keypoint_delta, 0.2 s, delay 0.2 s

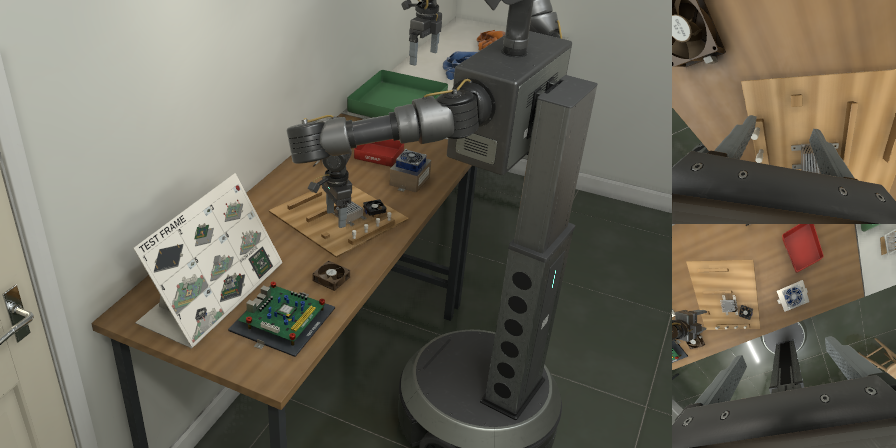R 272 910 2244, 0 100 0, 59 0 80, 110. L 9 1312 1963, -1 100 0, -41 0 91, 75. Base. Camera 1400, 0 56 83, 100 -1 0

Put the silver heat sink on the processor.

R500500500500500501500500500 L537503604480501487522501513 B500500500
